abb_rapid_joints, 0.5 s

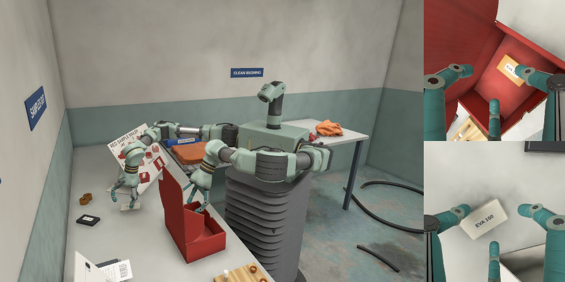R joints 92 67 -97 96 -132 97 -80, 511 -468 49, 17 -15 -98, -15 -98 12, 80, tips 0 -48 146, 41 24 147, -41 24 146. L joints 102 -2 -96 111 -141 97 -56, 438 -140 128, 46 -19 -86, -74 -62 -26, 71, tips 0 43 146, 37 -22 146, -38 -21 146. Torso joints 277. Base. Camera 1073 474 701, -74 -59 -33, -63 78 2
T_ROB_R: MoveAbsJ [92.2,66.8,-96.6,96.2,-131.7,97.4,-80.5], vmax, fine, tool0;
T_ROB_R: g_MoveTo 79.7;
T_ROB_R: Set_thumb [0.0,-48.0,146.4];
T_ROB_R: Set_index [41.4,23.9,146.5];
T_ROB_R: Set_middle [-41.3,23.8,146.5];
T_ROB_L: MoveAbsJ [102.5,-1.9,-95.7,110.9,-140.7,96.8,-56.1], vmax, fine, tool0;
T_ROB_L: g_MoveTo 70.5;
T_ROB_L: Set_thumb [0.0,43.2,146.3];
T_ROB_L: Set_index [37.4,-21.8,146.4];
T_ROB_L: Set_middle [-37.8,-21.1,146.1];
Set_torso [276.8];
Set_base [0.0,0.0,0.0];

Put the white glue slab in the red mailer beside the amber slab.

T_ROB_R: MoveAbsJ [89.4,66.1,-98.3,94.4,-130.7,91.7,-77.8], vmax, fine, tool0;
T_ROB_R: g_MoveTo 70.6;
T_ROB_R: Set_thumb [0.0,-45.0,146.4];
T_ROB_R: Set_index [38.4,21.9,146.5];
T_ROB_R: Set_middle [-38.3,21.8,146.5];
T_ROB_L: g_MoveTo 70.8;
T_ROB_L: Set_thumb [0.0,43.1,146.3];
T_ROB_L: Set_index [37.7,-21.9,146.5];
T_ROB_L: Set_middle [-38.2,-21.4,146.1];
